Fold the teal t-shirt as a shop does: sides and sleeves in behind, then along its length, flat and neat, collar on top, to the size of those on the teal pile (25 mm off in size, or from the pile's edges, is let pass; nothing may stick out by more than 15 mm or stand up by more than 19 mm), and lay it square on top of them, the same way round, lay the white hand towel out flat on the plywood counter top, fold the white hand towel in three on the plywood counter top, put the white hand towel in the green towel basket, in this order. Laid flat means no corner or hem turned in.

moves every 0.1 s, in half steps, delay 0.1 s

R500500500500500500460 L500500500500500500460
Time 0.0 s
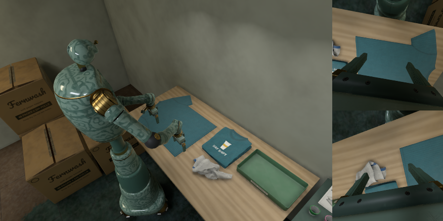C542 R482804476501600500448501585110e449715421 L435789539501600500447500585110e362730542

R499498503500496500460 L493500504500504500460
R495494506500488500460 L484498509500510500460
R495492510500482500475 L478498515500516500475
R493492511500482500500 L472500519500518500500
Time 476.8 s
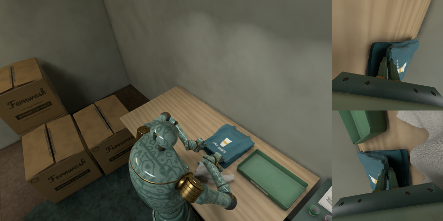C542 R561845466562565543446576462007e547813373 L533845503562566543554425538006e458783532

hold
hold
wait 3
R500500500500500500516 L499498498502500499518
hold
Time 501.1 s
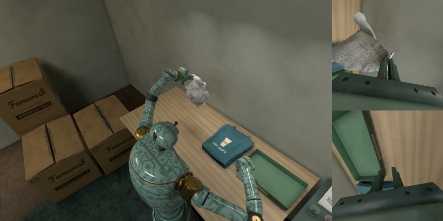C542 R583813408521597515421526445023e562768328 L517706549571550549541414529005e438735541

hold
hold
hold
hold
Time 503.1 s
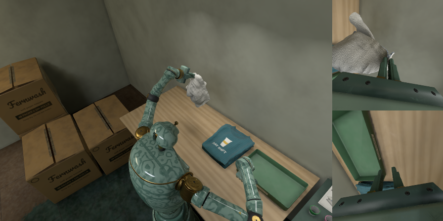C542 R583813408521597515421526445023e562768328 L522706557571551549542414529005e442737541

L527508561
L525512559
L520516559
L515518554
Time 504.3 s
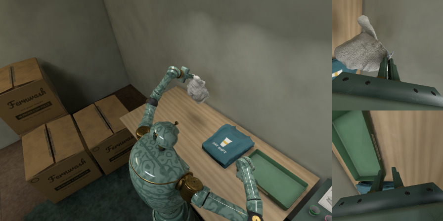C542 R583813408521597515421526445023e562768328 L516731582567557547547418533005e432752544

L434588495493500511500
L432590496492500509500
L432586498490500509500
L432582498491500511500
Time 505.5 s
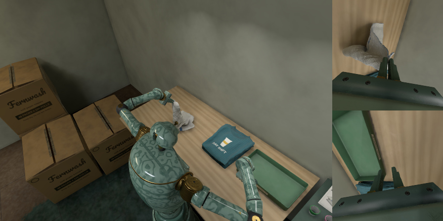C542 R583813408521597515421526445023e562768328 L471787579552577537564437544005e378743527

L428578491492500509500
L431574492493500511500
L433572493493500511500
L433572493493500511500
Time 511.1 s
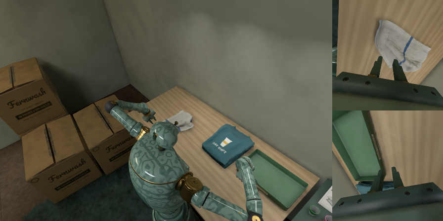C542 R583813408521597515421526445023e562768329 L432815555524595517567471568030e372720512

L584476447498490494500
L587478448499492496500e523512535
L590482447499492496500e526528544
L590484447498490494500e533540553
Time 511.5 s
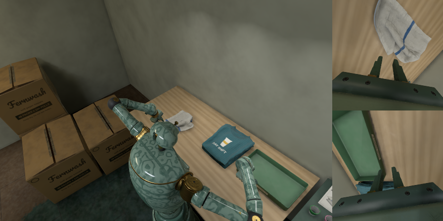C542 R583813408521597515421526445023e562767329 L451810544526595518562469572030e378722519

L590486447499492496500
L584488453499494496500
L565492465499494496500e534598554
L543492478e524580537
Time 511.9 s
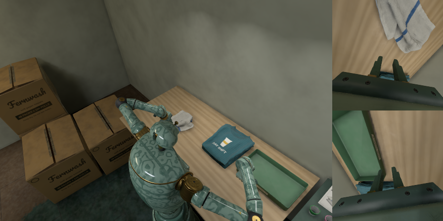C542 R583813408521597515421526445023e562767329 L470807533526595519557469576030e387738532

L531492484499496498500e530524522
L529494487499496498500e542468514
L538494482501498497500
L551494474501498496500
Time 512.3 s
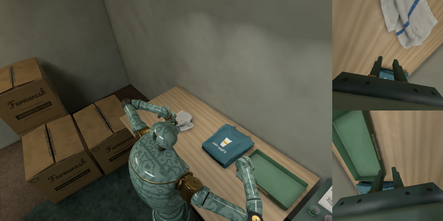C542 R583813408521597515421526445023e562767329 L477806529527594520554469578030e396734536

L552496471499498496500
L532498482
hold
hold
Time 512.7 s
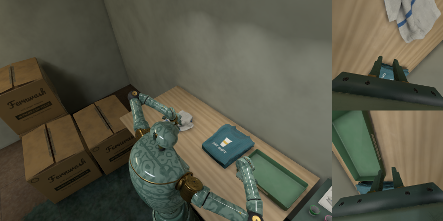C542 R583813408521597515421526445023e562767329 L485806524528594520553468579030e408725537

L498498501
R500502500 L500500500500500500500
R500514500e501520502 L502512499e514480491
R500530500e503536501 L500530500e528472483
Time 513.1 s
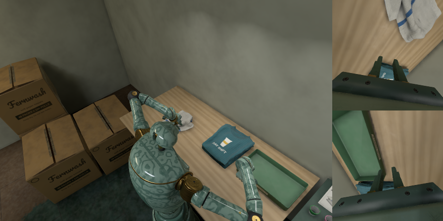C542 R583814408521597515421526445023e562769329 L485806524528594520553468579030e409724536

R502544499501500502500e504542501 L500542500e532484482
R502548499e506544500 L500548500e531498486
R498548501e506544500 L500546500e530504489
R497538499e506538500 L500538500e534494481
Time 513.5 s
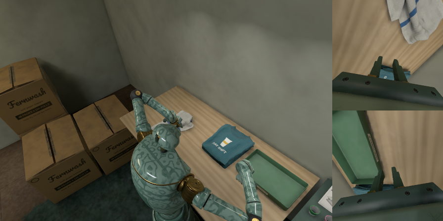C542 R583824408520597515421525445023e563779328 L485816524528594520553468579030e416722533

R499534498e506536500 L501538502499500503500e536496481
R499534498e506538500 L503544503e527518494
R500528500e508536500 L503540503497500503500e513530500
Re506522500 L501520502e501520497
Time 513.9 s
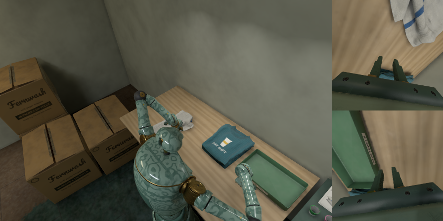C542 R583832408520597515421525445023e564787328 L486826525526595519553470579030e422725531

hold
hold
hold
hold
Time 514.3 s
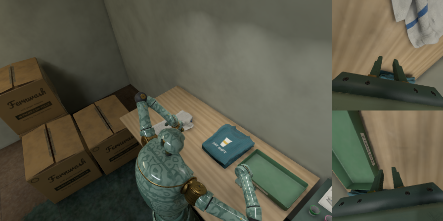C542 R583833408521597515421525445023e564788328 L486827525526595518553470579030e421726530

L500500500
L499498503502500499500
L499494511
L497490524505498496500e476510503
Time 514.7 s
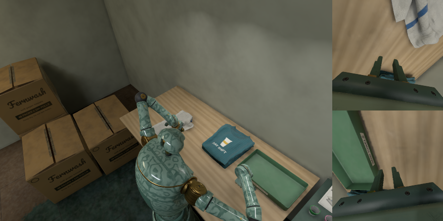C542 R583833408520597515421525445023e564788328 L486827526526595519553470579030e421726530

L495486537506496494500e458518507
R497498499 L491482551508496493500e447522504
L487478560511498495500e440530502
L484480564513498494500e434542504
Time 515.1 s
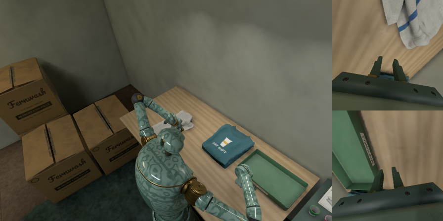C542 R583833408520597515421525445023e564788328 L485824535530592524550463578030e409731531

R500500500 L481482567511498495500e431554507
R500500500499500498500 L479488567509500495500e431566507
L481498560509502495500e438580509
L486510550508506498500e447594512
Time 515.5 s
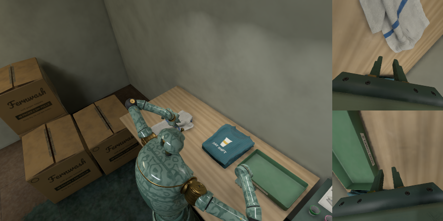C542 R583833408521597515421526445023e564788328 L481820549534589531548456576030e394745533

L498518540504514499500e465606515
L515528527503520501500e483612520
L533532513503528503500e505612524
L552532500504536505500e530610528
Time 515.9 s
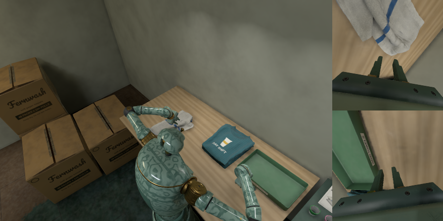C542 R583833408521597515421526445023e564788328 L482825557538588529557453568030e390769537

L571528486506542505500
L588518475508550506500e576588529
L596510466513554509500e590570527
L604496457518558509500e604548524
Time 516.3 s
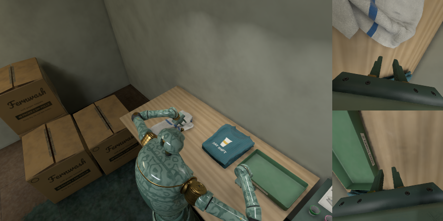C542 R583833408521597515421526445023e564788328 L499830554542589519578454542030e406789543

L603484454522560510500e609528521
L598476453526558511500e607512515
L592468453530556510500e607496509
L582460454532554509500e599482503
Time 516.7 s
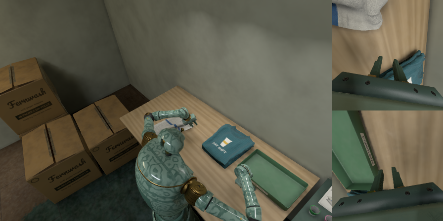C542 R583833408521597515421526445023e564788328 L521827544542589516591458494030e431792546

L571458457531548511500e590474499
L560460465531542511500e580472494
L549462470528534508500e565470493
L538466476523528507500e552470492
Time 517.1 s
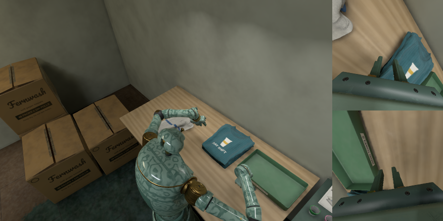C542 R583833408521597515421526445023e564788328 L536818535541588523585473454030e449786545

L528474483518520505500e537478493
R498498501 L517482488513514502500e524484495
L508490493507506502500
hold
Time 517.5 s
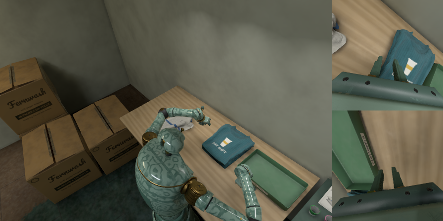C542 R583833408521597515421526445023e564788328 L542813532541587528578483440030e455782544

hold
hold
hold
R500492513499496498509 L501500502502504499503
R501484529498490494500 L505502503504506499500
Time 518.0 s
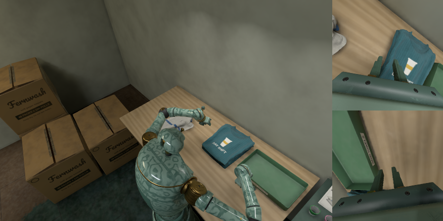C542 R583833408521597515421526444023e565788329 L542813532541587529578483440030e455782544

R502480539498486492500 L508504504504508499500
R502478541498484492500 L509504503504508501500
R502478546500482492500 L509502503504508501500
R503478549499482490500 L511504503506510500500
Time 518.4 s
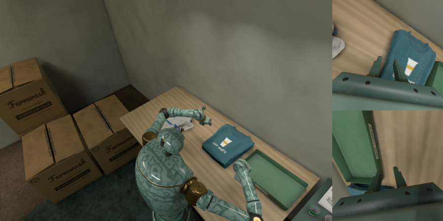C542 R583828417525596516429529435032e570790338 L544814532542586529574485435033e456783544

R505478551496480489500 L514506504506510500500
R506478555496478489500 L514506506506510500500
R508480558498478488500 L515506508506512500500
R508480558498476488500 L516506505506512500500
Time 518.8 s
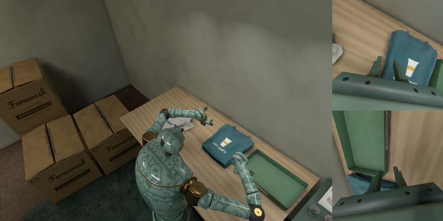C542 R585824429530594518443532425032e574791351 L547815534544585530569489429033e457785543

R509482562498474486500 L519508507508512500500
R511484564498474486500 L521510506508514500500
R513486563498474486500 L523510506506514500500
R514486565497474484500 L523510507508514500500
